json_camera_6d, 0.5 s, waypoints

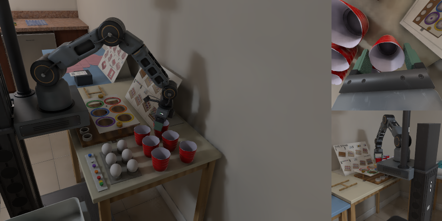R -25 63 1154, -22 82 52, 27 -46 85, 73. Base. Camera 705, 6 -87 -49
{"arm": {"position": [-0.025, 0.063, 1.154], "rotation": [-0.936, -0.330, 0.120, 0.271, -0.461, 0.845], "gripper": 0.073}, "base": [0.000, 0.000, 0.000]}

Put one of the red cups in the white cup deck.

{"arm": {"position": [-0.078, -0.024, 1.131], "rotation": [-0.960, -0.280, 0.028, 0.164, -0.475, 0.864], "gripper": 0.071}, "base": [0.000, 0.000, 0.000]}
